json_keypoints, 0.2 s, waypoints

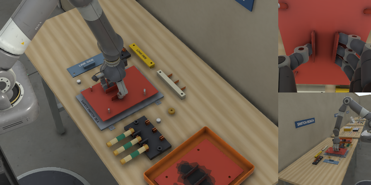R 501 75 920, 1 2 -100, -16 99 1, 47, tips 0 -36 175, 30 34 178, 0 34 178, -30 34 178. Base. Camera 136 -1093 2293, 25 61 -75, 91 -42 -4
{"arm": {"points": [500.3, 73.4, 1039.6, 506.7, 42.1, 919.1, 495.8, 108.4, 920.1], "thumb": [0.0, -36.5, 175.1], "index": [30.3, 34.1, 177.7], "middle": [0.0, 34.0, 177.8], "ring": [-30.3, 33.9, 178.0]}, "base": [0.0, 0.0, 0.000]}

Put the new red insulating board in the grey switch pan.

{"arm": {"points": [500.0, 73.4, 1036.0, 505.5, 49.5, 915.7, 497.0, 101.0, 916.4], "thumb": [0.0, 4.1, 158.3], "index": [30.3, 11.2, 171.5], "middle": [0.0, 11.1, 171.6], "ring": [-30.3, 11.0, 171.7]}}
